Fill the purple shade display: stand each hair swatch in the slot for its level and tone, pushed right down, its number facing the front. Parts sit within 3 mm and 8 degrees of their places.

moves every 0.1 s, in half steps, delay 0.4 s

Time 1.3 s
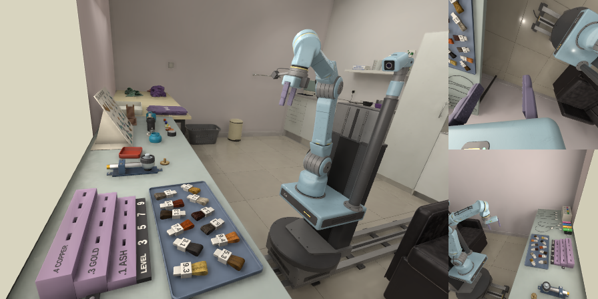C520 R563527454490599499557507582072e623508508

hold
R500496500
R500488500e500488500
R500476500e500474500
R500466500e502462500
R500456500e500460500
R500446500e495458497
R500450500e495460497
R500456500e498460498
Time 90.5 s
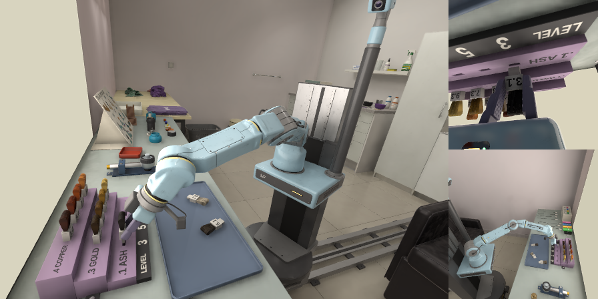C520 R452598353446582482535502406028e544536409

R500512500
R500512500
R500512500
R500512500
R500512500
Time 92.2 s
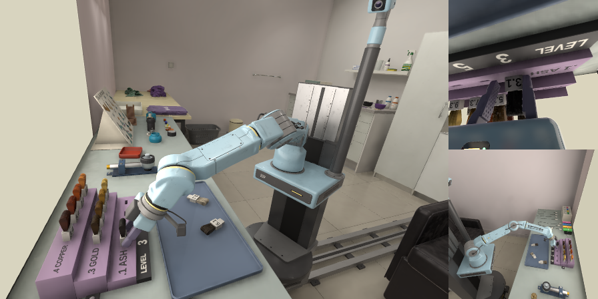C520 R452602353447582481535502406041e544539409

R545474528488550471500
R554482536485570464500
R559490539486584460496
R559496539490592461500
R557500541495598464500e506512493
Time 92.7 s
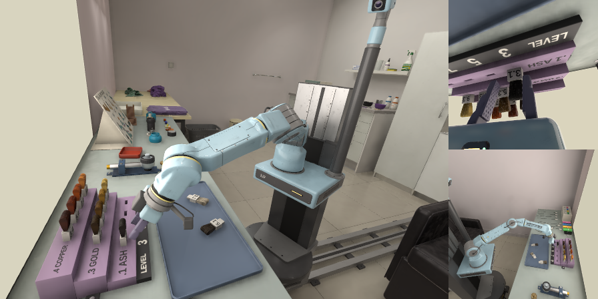C520 R457596354450585484525497403041e548533408

R555502538501598467500e502520492
R557504539506600471500
R557504541514602474500
R557504541521602480500
R555504540528598484500
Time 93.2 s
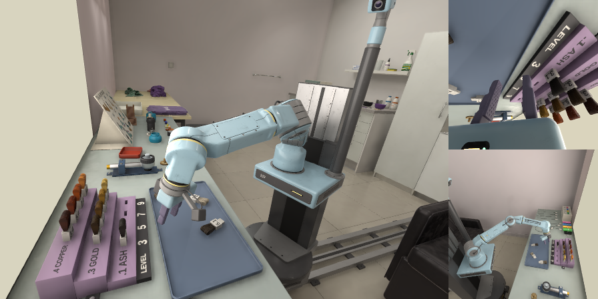C520 R473593365476597504447490416037e553530407

R557504541534598487500
R555506540537596492500
R551508538540586494500
R543512530540570496500
R532516523533554499500
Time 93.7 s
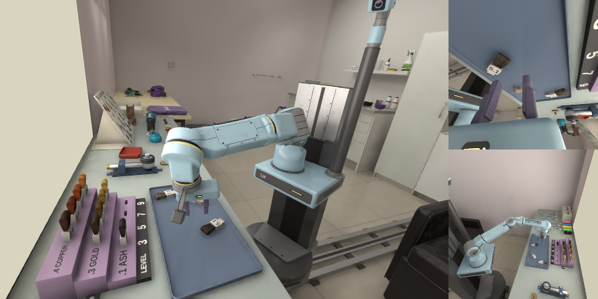C520 R488594375510596525401512494037e552535406

R521516515522536501500
R512512509512518501500
R505508505504506499500
hold
R500502500500500500500
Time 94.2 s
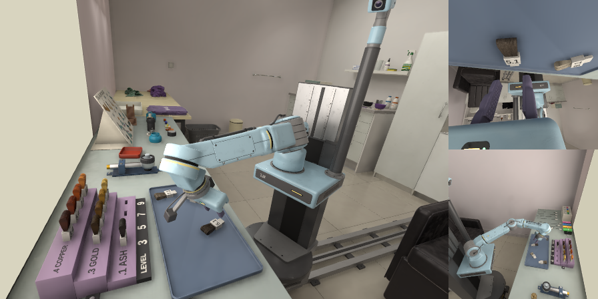C520 R501596384537584538424504565037e552541404

hold
hold
hold
R500508500
R500518500
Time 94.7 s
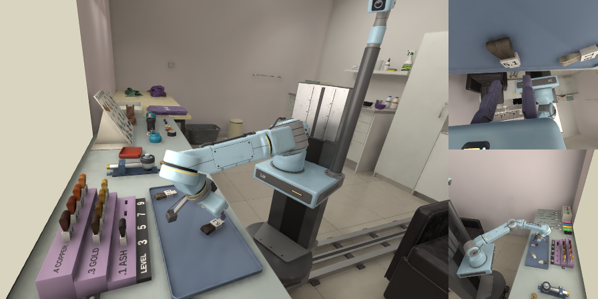C520 R502598385541582540430500572037e553542404

R500528500
R500532498
R500530498
R500524500
R500512500e501516496
R500506500
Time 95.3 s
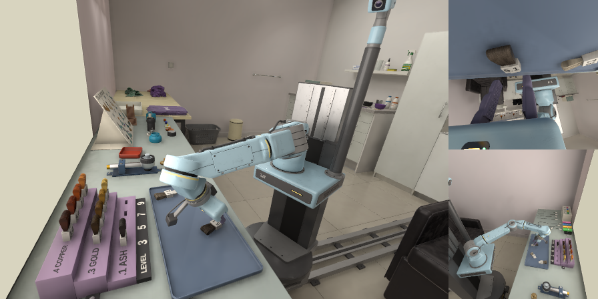C520 R502601385540582540430500571037e553545403

hold
hold
R498500500500500500483
hold
hold
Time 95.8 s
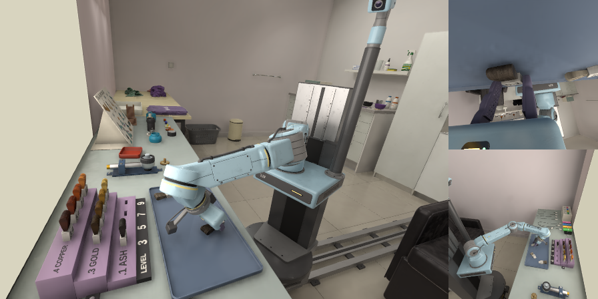C520 R502607385541582540430500572037e553550402

hold
hold
hold
hold
hold
R502492500
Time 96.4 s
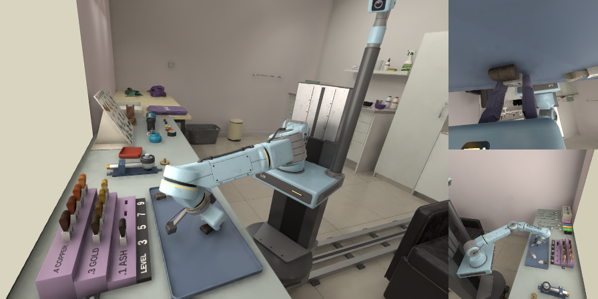C520 R502607385541582540430500572028e553550402

R500484500
R494474499499502504500
R482468498496502511500
R459464493489504532500
R435464486481508549490
R422472483475510558500
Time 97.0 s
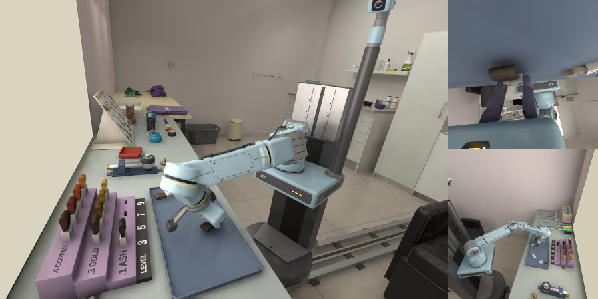C520 R502604385540583540430500572028e553548402

R416482482473510560500
R414486481470510561500
R414490481467512560500e525562487
R412492481462512561500
R410494481460510561500
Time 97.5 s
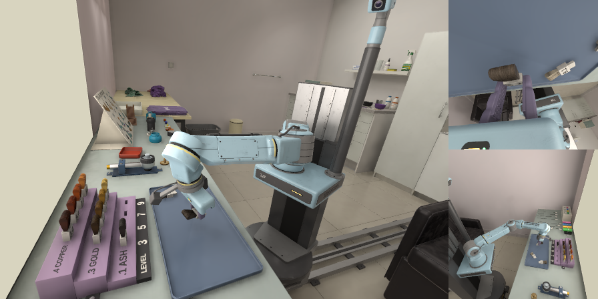C520 R487596382508597524438486577028e558548401

R410494481457510558500
R412498481455508556500e501588506
R420502483458506552500e494588511
R425510486459504548500e491580514
R443512490468502534500e494548511
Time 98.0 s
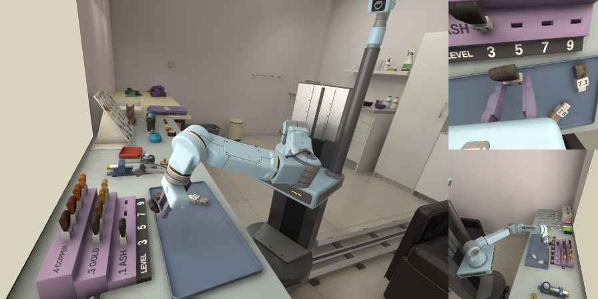C520 R463593377455589495457483589028e564563398

R466512497479502520500e497524505
R486508499490502510500e502506500
Re505494497
R498502500
hold
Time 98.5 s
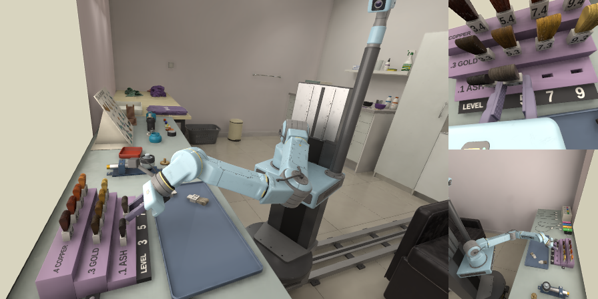C520 R445594373425560472465499594028e562582400

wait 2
R500502500
R502504500e505492497
R502506500e505490497
R500508500e505488497
R498512502e502492498
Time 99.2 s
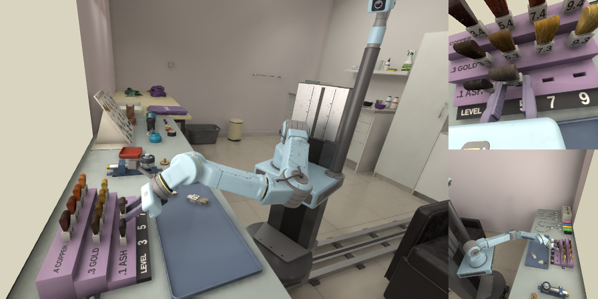C520 R443595373423557471465501594028e562582400

R500514500e502498498
R502510500
R500512500
R500512500
R500514500502500500500
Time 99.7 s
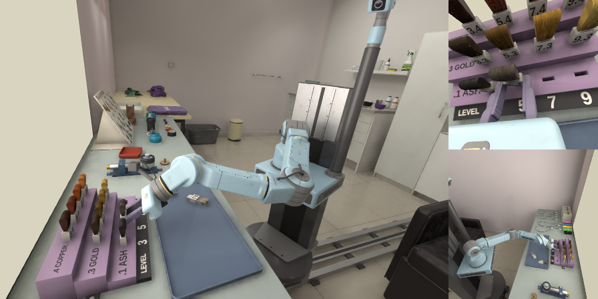C520 R443598373423557471465501594028e563580400

R500514500
R498512500
R498510500
hold
hold
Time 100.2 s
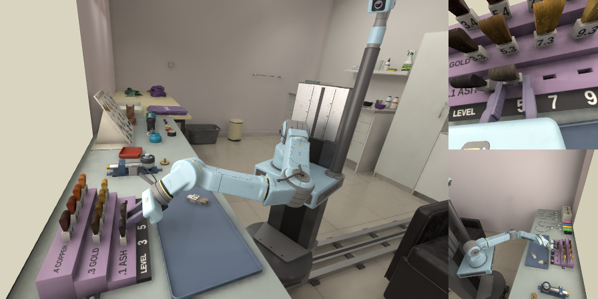C520 R444600373423556471465500594028e564581400

R500504500500500498513
R500500500
R498498500502500500500
R500496502
R503494507
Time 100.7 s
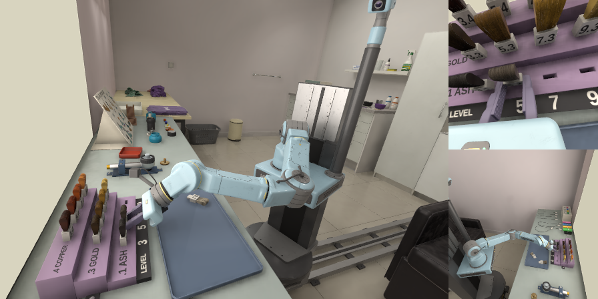C520 R444601373423556471465500594028e564582400

R508488512
R514482511
R520478512500500498500e520490494
R524476520506500491500e516478493
R524480532512498480496e504454493
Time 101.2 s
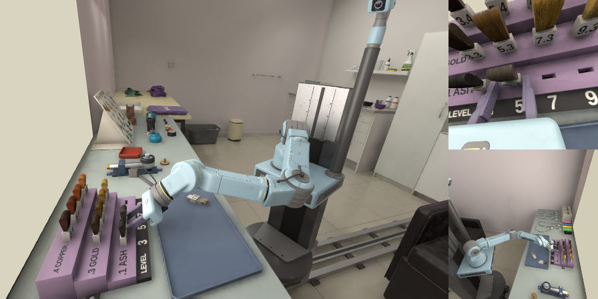C520 R444601374423557471465500594041e564581400

R522486548522498464500e480424496
R519492563531498449500e458402503
R519496572535496440500
R520498570536494438500
R518498569534494438500
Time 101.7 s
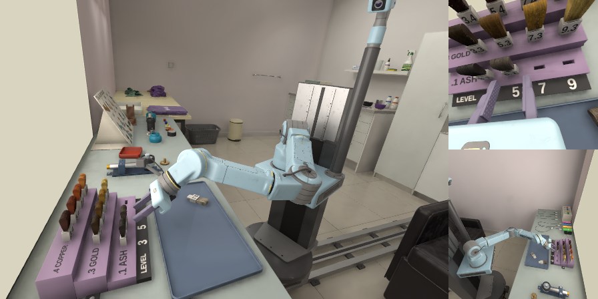C520 R449596379427563473464498593038e567575398

R516500569531494439500e411442544
R514500568530494439500e407458552
R513502564527494440500
R513504562527494442500
R512508558524494448500
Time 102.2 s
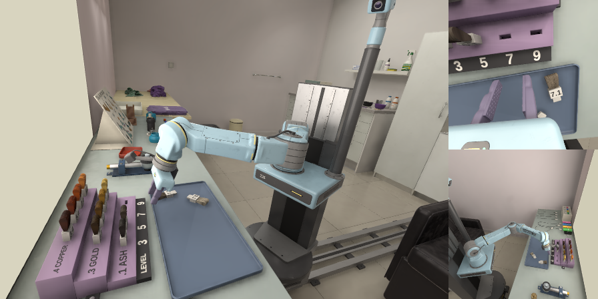C520 R455595397471596496457491590037e552550403

R511510554521496451500
R509512543515498458500
R506512528510498473500
R503510515505498487500
hold
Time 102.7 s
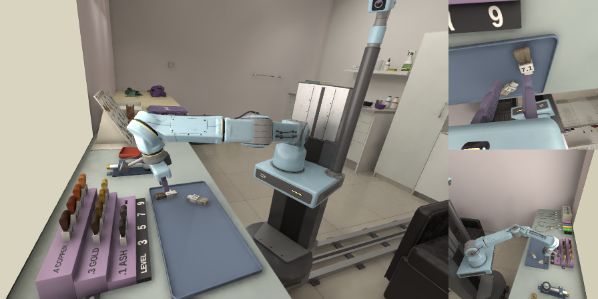C520 R459596413523595519448495585037e528543417

R500502502500500498500
hold
hold
hold
R500510500
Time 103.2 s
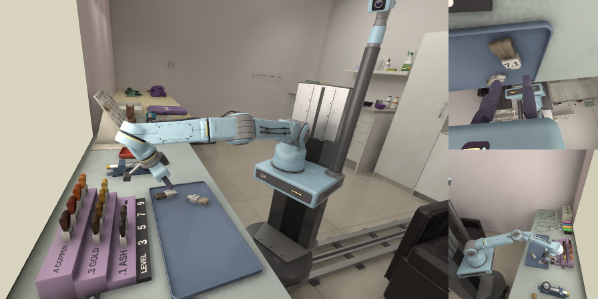C520 R461598420542586527446500584037e518545426

R500520500
R500528498
R498530500
R498530500
R500524500
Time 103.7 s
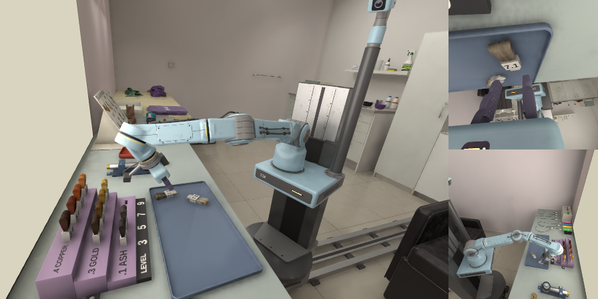C520 R461600420543586528446500584037e518546426

R500514498
R500506500
R500502502
hold
hold
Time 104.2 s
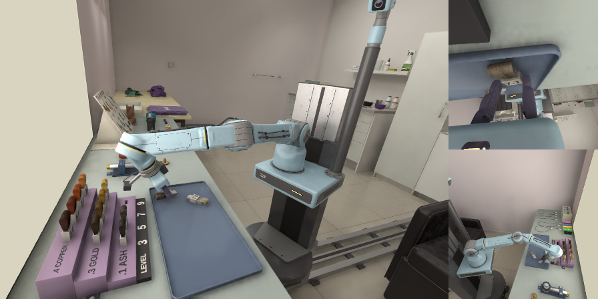C520 R461607420543586527446500584037e518551426

R500500500500500500483
hold
hold
hold
hold
hold
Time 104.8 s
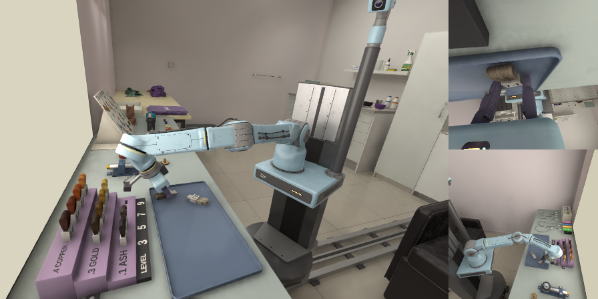C520 R461607420543586527446500584034e518551426

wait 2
R500492500
R500484500
R500474500
R498466498
R494462490496502509500
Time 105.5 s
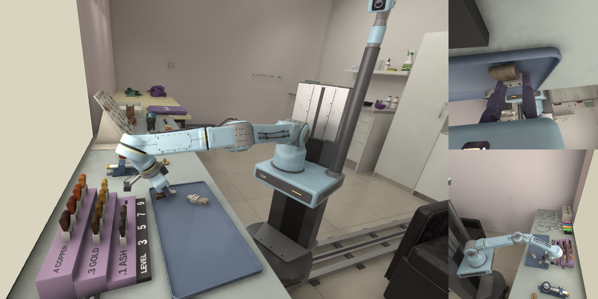C520 R461607420543586527446500584028e518551426

R489466483493502521500
R485476472489502534500
R477486464482504545500e567494447
R474488460479504551500
R471490455478504555500
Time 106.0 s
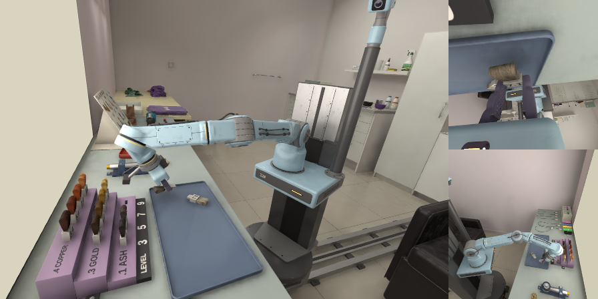C520 R460600419540588526446500584028e518546426

R470492451473506560500
R468494448470506561500
R468494450470506563500e574548452
R467496452469506559500e568560461
R468498450467506558500e562570468
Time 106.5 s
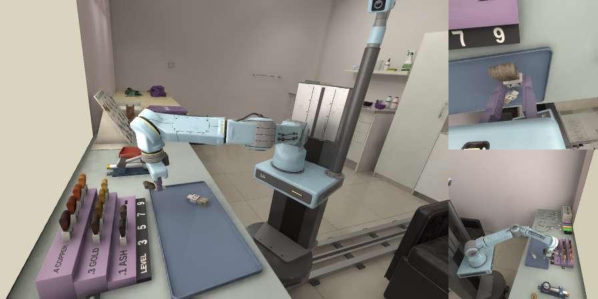C520 R454595410502599510451492587028e535545413

R470498451467504558500e555560475
R473502453470502555500e549542480
R474508460471502549500
R480510469476502538500e526546493
R486514481484502525500
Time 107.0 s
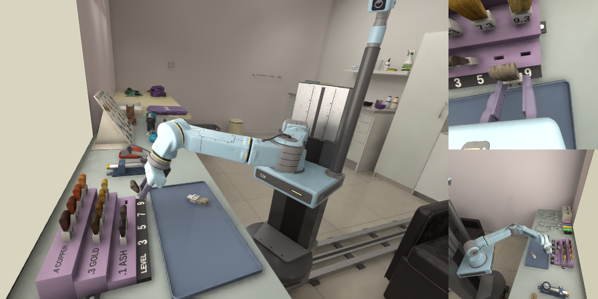C520 R445594396449585485462493592028e553557402

R494510490491500514500
R497508495
hold
hold
hold
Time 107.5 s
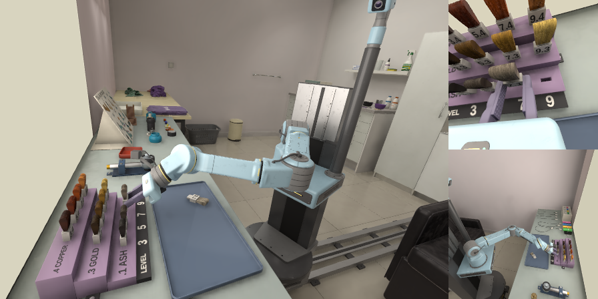C520 R439595387421553471465500594028e561568399

R500502500
R500504500
R500508498
R500510498
R500512500
R500512500
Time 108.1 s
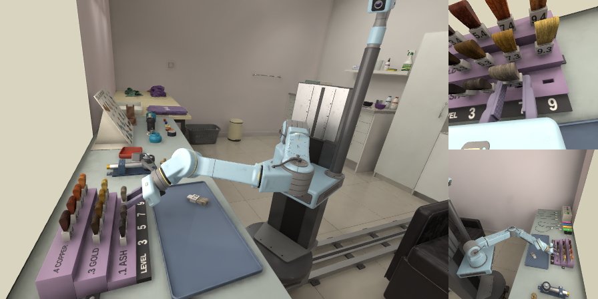C520 R438596386419551469465500594028e562571399

R500512500
R500512500
R500514500
R500514500
R498514500
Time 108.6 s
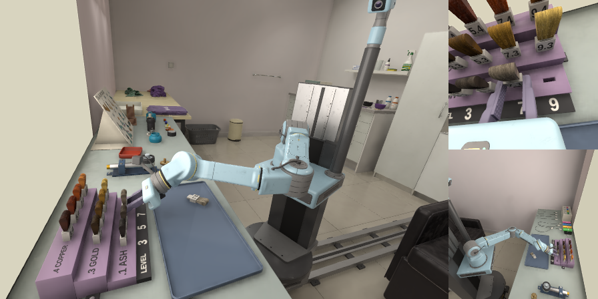C520 R439598386419551469465501594028e562572399

R498512500
R500510500
hold
hold
R500506500502500498513
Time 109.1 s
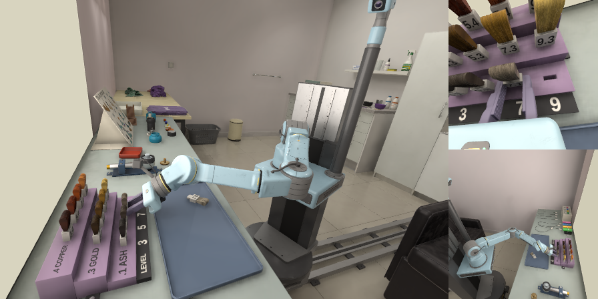C520 R439601386419551469465500594028e562574399

R498502500
R498500500
R500494502
R505494507e506504499
R510490512
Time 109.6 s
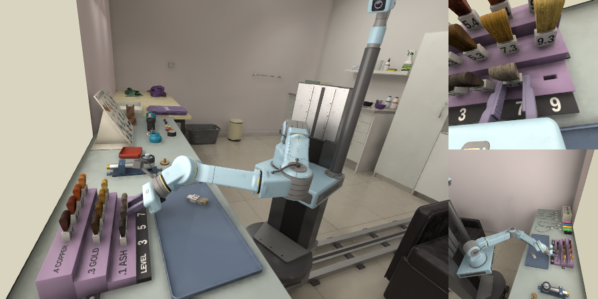C520 R439602386419550469465500594029e562575399

R518484512504498501500
R526478514514494503500
R541478519536486506500
R552480524558476506496e541498490
R560486527578466507500e545500491
